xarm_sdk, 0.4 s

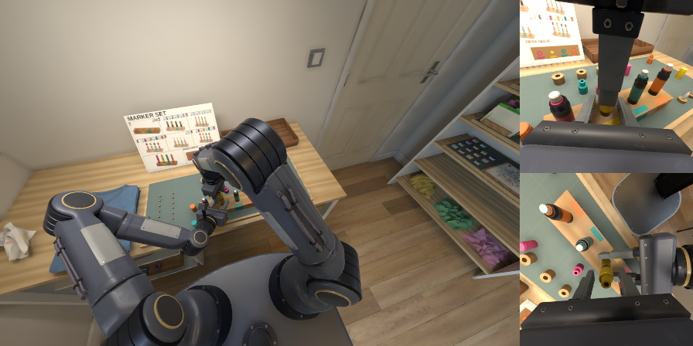R 444 38 129, 0 0 -100, -84 55 0, 44. L 444 39 80, 81 -44 -39, -48 -88 0, 40. Base. Camera 45 -19 757, 59 -17 -79, -28 -96 0
right.set_servo_cartesian([443.5, 38.2, 129.5, 179.9, -0.2, -123.2])
right.set_gripper_position(340)
left.set_servo_cartesian([444.0, 38.8, 79.6, 179.3, -67.0, -27.7])
left.set_gripper_position(306)
base.move(0.0, 0.0, 0.0)

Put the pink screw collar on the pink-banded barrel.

right.set_servo_cartesian([444.2, 37.9, 173.1, 179.9, -0.2, -121.7])
left.set_servo_cartesian([404.9, 60.4, 93.3, 179.3, -67.0, -27.7])
base.move(-0.1, 0.1, 0.0)
